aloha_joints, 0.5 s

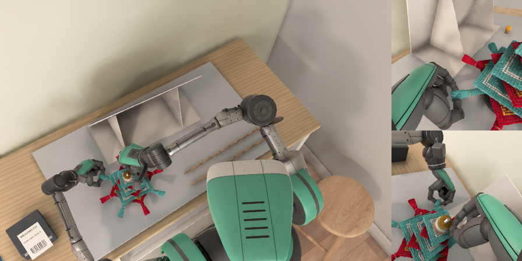R joints 136 4 -103 97 86 -61 71, 462 170 983, 2 0 -100, 88 47 2, 0, tips 17 41 121, 17 51 121, 6 45 63, -10 42 56, -22 41 52. L joints 50 46 -20 81 96 -86 -16, 543 247 843, -37 -43 -82, -77 64 1, 5, tips 15 -31 107, 18 -57 109, 6 -45 63, -10 -43 55, -22 -42 51. Torso joints 168. Base. Camera -45 374 2261, 35 -33 -88, -57 -82 8
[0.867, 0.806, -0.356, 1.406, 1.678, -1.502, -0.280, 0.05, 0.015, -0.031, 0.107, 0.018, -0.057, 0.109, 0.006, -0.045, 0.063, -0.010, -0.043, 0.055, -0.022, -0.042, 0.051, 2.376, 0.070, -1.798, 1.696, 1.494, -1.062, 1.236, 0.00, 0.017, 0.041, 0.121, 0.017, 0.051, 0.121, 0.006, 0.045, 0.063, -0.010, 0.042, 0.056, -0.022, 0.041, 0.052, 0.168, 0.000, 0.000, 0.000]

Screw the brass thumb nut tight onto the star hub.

[0.865, 0.806, -0.356, 1.409, 1.676, -1.498, -0.278, 0.00, 0.017, -0.037, 0.103, 0.022, -0.040, 0.098, 0.006, -0.045, 0.063, -0.010, -0.044, 0.055, -0.021, -0.041, 0.051, 2.330, -0.087, -1.733, 1.571, 1.447, -1.429, 1.680, 0.25, 0.015, 0.018, 0.125, 0.015, 0.071, 0.125, 0.006, 0.044, 0.071, -0.010, 0.041, 0.063, -0.022, 0.039, 0.058, 0.169, 0.000, 0.000, 0.000]
